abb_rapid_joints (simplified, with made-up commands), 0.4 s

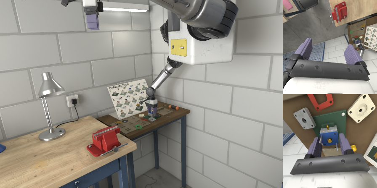R joints -39 52 0 71 69 -43 -54, 99 -631 44, 0 2 -100, 50 -87 -2, 52. L joints 112 13 -86 94 113 -97 84, 448 -30 691, 0 0 -100, 0 -100 0, 94. Torso joints 673. Base. Camera 385 841 618, -13 -95 -27, -99 16 -6
T_ROB_R: MoveAbsJ [-38.6,51.5,0.2,71.0,69.0,-42.5,-53.8], v10, fine, tool0;
T_ROB_R: g_MoveTo 52.1;
T_ROB_L: MoveAbsJ [112.4,12.7,-86.1,94.2,112.6,-96.8,83.6], v10, fine, tool0;
T_ROB_L: g_MoveTo 94.0;
Set_torso [673.5];
Set_base [0.0,0.0,0.0];

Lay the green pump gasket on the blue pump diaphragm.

T_ROB_R: MoveAbsJ [-51.0,56.7,8.1,82.9,69.9,-43.4,-45.9], v150, fine, tool0;
Set_base [0.1,0.1,0.0];
